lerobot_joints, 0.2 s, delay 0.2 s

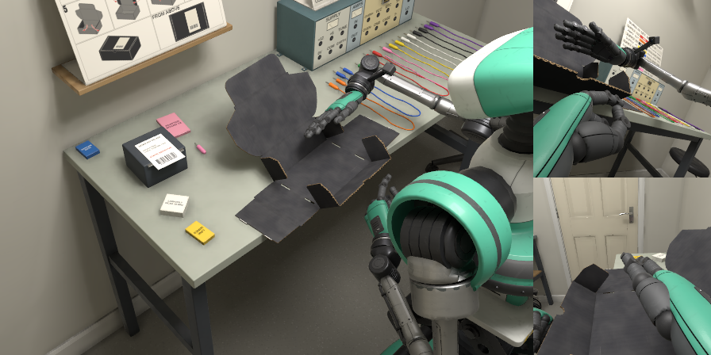R joints 51 26 -30 72 109 -94 -34, 477 -76 923, -58 44 -68, 31 90 32, 30, tips 56 104 74, 27 143 97, 5 154 102, -17 145 98, -40 123 85. L joints -23 17 -30 119 118 -21 -60, 298 -85 839, 9 -97 -23, -90 2 -44, 0, tips 33 -78 94, 28 -109 122, 5 -40 64, -10 -37 58, -21 -37 55. Torso joints 230. Base. Camera -211 848 1862, 53 -50 -68, -69 -73 0
{"right_j1.pos": 51.1, "right_j2.pos": 26.2, "right_j3.pos": -30.2, "right_j4.pos": 72.2, "right_j5.pos": 109.0, "right_j6.pos": -93.9, "right_j7.pos": -34.0, "right_grip.pos": 31, "right_thumb_x.pos": 56.1, "right_thumb_y.pos": 103.7, "right_thumb_z.pos": 74.5, "right_index_x.pos": 26.9, "right_index_y.pos": 143.1, "right_index_z.pos": 97.0, "right_middle_x.pos": 4.6, "right_middle_y.pos": 153.7, "right_middle_z.pos": 102.2, "right_ring_x.pos": -17.5, "right_ring_y.pos": 144.6, "right_ring_z.pos": 97.6, "right_little_x.pos": -39.8, "right_little_y.pos": 122.8, "right_little_z.pos": 84.6, "left_j1.pos": -23.1, "left_j2.pos": 16.6, "left_j3.pos": -29.7, "left_j4.pos": 118.5, "left_j5.pos": 118.1, "left_j6.pos": -21.3, "left_j7.pos": -60.3, "left_grip.pos": 0, "left_thumb_x.pos": 32.7, "left_thumb_y.pos": -77.8, "left_thumb_z.pos": 94.3, "left_index_x.pos": 28.4, "left_index_y.pos": -109.2, "left_index_z.pos": 121.7, "left_middle_x.pos": 5.4, "left_middle_y.pos": -40.0, "left_middle_z.pos": 64.1, "left_ring_x.pos": -9.7, "left_ring_y.pos": -37.5, "left_ring_z.pos": 58.3, "left_little_x.pos": -21.5, "left_little_y.pos": -37.5, "left_little_z.pos": 54.5, "t1.pos": 230.0, "forward.pos": 0.0, "left.pos": 0.0, "turn_left.pos": 0.0}

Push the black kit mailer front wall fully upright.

{"right_j1.pos": 55.6, "right_j2.pos": 22.9, "right_j3.pos": -31.8, "right_j4.pos": 60.6, "right_j5.pos": 108.1, "right_j6.pos": -97.7, "right_j7.pos": -37.5, "right_grip.pos": 30, "right_thumb_x.pos": 56.0, "right_thumb_y.pos": 103.8, "right_thumb_z.pos": 74.4, "right_index_x.pos": 26.9, "right_index_y.pos": 143.0, "right_index_z.pos": 97.1, "right_middle_x.pos": 4.6, "right_middle_y.pos": 153.7, "right_middle_z.pos": 102.2, "right_ring_x.pos": -17.5, "right_ring_y.pos": 144.5, "right_ring_z.pos": 97.6, "right_little_x.pos": -39.8, "right_little_y.pos": 123.1, "right_little_z.pos": 84.3, "left_j1.pos": -23.2, "left_j2.pos": 16.5, "left_j3.pos": -29.7, "left_j4.pos": 118.5, "left_j5.pos": 118.0, "left_j6.pos": -21.3, "left_j7.pos": -60.4, "left_grip.pos": 0, "left_thumb_x.pos": 32.9, "left_thumb_y.pos": -78.2, "left_thumb_z.pos": 94.7, "left_index_x.pos": 28.4, "left_index_y.pos": -109.4, "left_index_z.pos": 121.6, "left_middle_x.pos": 5.4, "left_middle_y.pos": -39.9, "left_middle_z.pos": 63.8, "left_ring_x.pos": -9.8, "left_ring_y.pos": -37.8, "left_ring_z.pos": 58.9, "left_little_x.pos": -21.9, "left_little_y.pos": -37.3, "left_little_z.pos": 55.2, "t1.pos": 230.0, "forward.pos": 0.0, "left.pos": 0.0, "turn_left.pos": 0.0}
